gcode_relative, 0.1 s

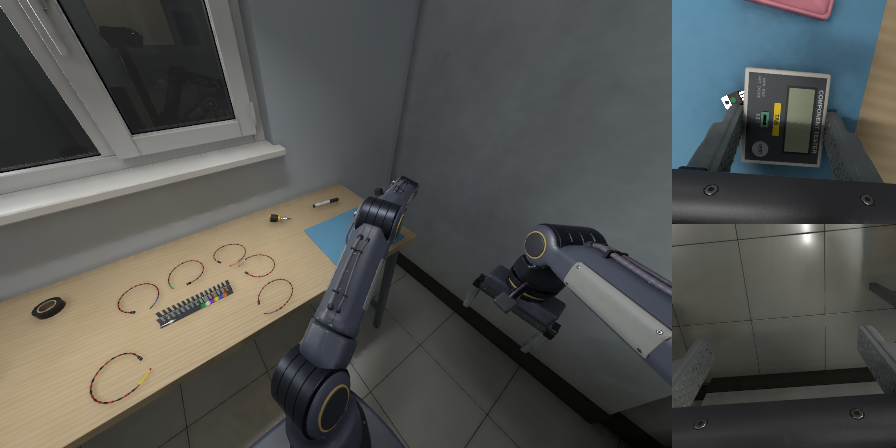R 441 68 155, 0 0 -100, 0 100 0, 110. L 589 528 24, -2 26 -97, 100 9 0, 59. Camera 24 72 619, 45 63 -63, 81 -58 0

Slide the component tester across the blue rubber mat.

T2 G91 G1 X-1.1 Y-3.4 Z3.2 A-0.3 B0.2 C-1.8 S20.4
